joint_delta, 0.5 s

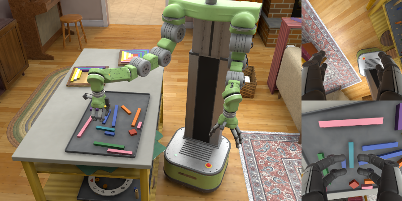R joints 17 44 35 30 126 140 -81, 646 -371 884, 0 0 -100, -98 -18 0, 24, tips 18 -20 131, 18 20 131, -18 20 130, -18 -20 130. L joints 8 -25 92 45 58 -146 129, 473 256 833, 0 1 -100, -19 -98 -1, 126, tips 18 74 147, 18 -74 147, -18 -74 147, -18 74 147. Torso joints 604. Base. Camera 1644 415 1848, -74 -36 -57, -43 90 -2

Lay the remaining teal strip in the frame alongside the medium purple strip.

R501493456525534452533499t500500500i500500500m500500500r500500500 B500500500
